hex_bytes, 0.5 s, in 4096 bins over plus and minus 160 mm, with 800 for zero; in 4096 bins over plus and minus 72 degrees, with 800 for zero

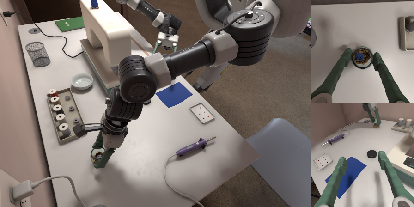R 76 497 688, -19 34 -92, -98 0 20, 81. L -135 574 267, -36 93 -11, -30 0 95, 54. Camera 619, 7 75 66, 100 -9 0

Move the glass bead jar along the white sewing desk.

80080080080080080058C69F8EC64E800800800A9D
